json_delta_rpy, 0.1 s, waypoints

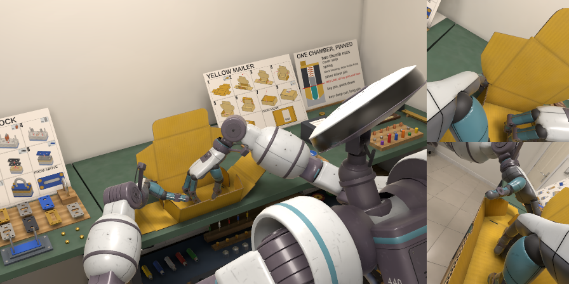R 773 56 903, 0 0 -100, 19 98 0, 39, tips 21 28 153, 29 86 154, 6 88 154. L 790 161 948, -3 -89 -45, -97 -9 24, 119, tips 21 36 139, 30 -153 138, 6 -153 139. Base. Camera -561 690 1849, 80 -40 -45, -47 -88 -5

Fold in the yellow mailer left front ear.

{"right": {"position": {"x": -1.5, "y": 0.4, "z": -10.2}, "rotation": {"roll": 0.2, "pitch": 0.4, "yaw": 0.9}, "grip": 0.32, "thumb": {"thumb_x": 0.9, "thumb_y": 1.3, "thumb_z": 0.0}, "index": {"index_x": 0.5, "index_y": 1.0, "index_z": 0.4}, "middle": {"middle_x": 0.0, "middle_y": 0.2, "middle_z": 0.0}}, "left": {"position": {"x": -3.8, "y": -6.1, "z": -1.5}, "rotation": {"roll": 0.7, "pitch": -0.5, "yaw": -0.7}, "thumb": {"thumb_x": 1.0, "thumb_y": 6.1, "thumb_z": -6.7}, "index": {"index_x": 4.0, "index_y": -8.7, "index_z": -9.7}, "middle": {"middle_x": -1.0, "middle_y": -7.6, "middle_z": -9.7}}, "base": {"forward": 0.8, "left": -0.4, "turn_left": 0.0}}
